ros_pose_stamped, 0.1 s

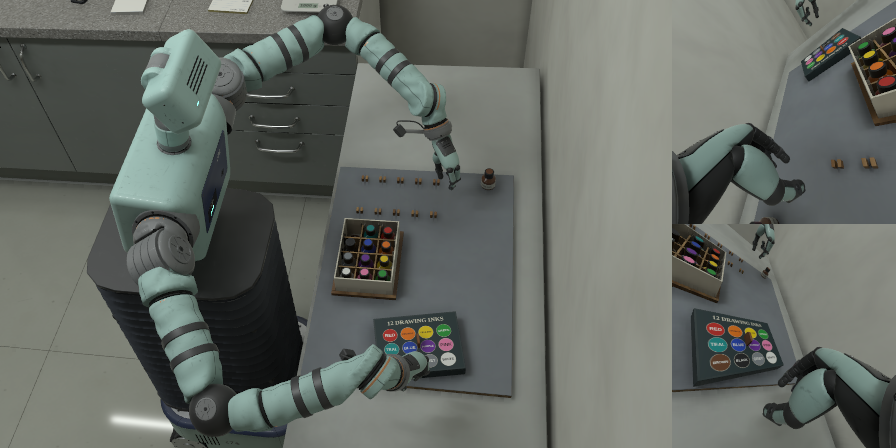R 550 -336 118, 0 0 -100, 71 71 0, 15, tips 13 20 104, 13 59 105, 6 36 62. L 585 187 109, -1 0 -100, -64 77 0, 16, tips 13 -19 104, 13 -59 106, 6 -36 62. Base. Camera 623 -1014 1482, -16 60 -78, 99 15 -9
right_pose: {position: {x: 0.5495, y: -0.3358, z: 0.1180}, orientation: {x: -0.382, y: -0.924, z: -0.001, w: 0.001}}
right_gripper: {position: 0.0152}
right_thumb: {thumb_x: 0.0127, thumb_y: 0.0198, thumb_z: 0.1045}
right_index: {index_x: 0.0129, index_y: 0.0590, index_z: 0.1053}
right_middle: {middle_x: 0.0055, middle_y: 0.0361, middle_z: 0.0622}
left_pose: {position: {x: 0.5852, y: 0.1874, z: 0.1094}, orientation: {x: 0.340, y: -0.940, z: 0.000, w: 0.003}}
left_gripper: {position: 0.0158}
left_thumb: {thumb_x: 0.0128, thumb_y: -0.0194, thumb_z: 0.1042}
left_index: {index_x: 0.0126, index_y: -0.0593, index_z: 0.1056}
left_middle: {middle_x: 0.0056, middle_y: -0.0363, middle_z: 0.0622}
base: {forward: 0.0000, left: 0.0000, turn_left: 0.000}

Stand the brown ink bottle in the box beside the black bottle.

right_pose: {position: {x: 0.5495, y: -0.3360, z: 0.1179}, orientation: {x: -0.382, y: -0.924, z: -0.001, w: 0.002}}
right_gripper: {position: 0.0148}
right_thumb: {thumb_x: 0.0127, thumb_y: 0.0198, thumb_z: 0.1050}
right_index: {index_x: 0.0125, index_y: 0.0591, index_z: 0.1057}
right_middle: {middle_x: 0.0055, middle_y: 0.0362, middle_z: 0.0623}
left_pose: {position: {x: 0.6246, y: 0.2172, z: 0.1088}, orientation: {x: 0.356, y: -0.934, z: 0.001, w: -0.001}}
left_gripper: {position: 0.0161}
left_thumb: {thumb_x: 0.0125, thumb_y: -0.0185, thumb_z: 0.1050}
left_index: {index_x: 0.0126, index_y: -0.0599, index_z: 0.1056}
left_middle: {middle_x: 0.0056, middle_y: -0.0364, middle_z: 0.0624}
base: {forward: 0.0000, left: 0.0001, turn_left: 0.000}
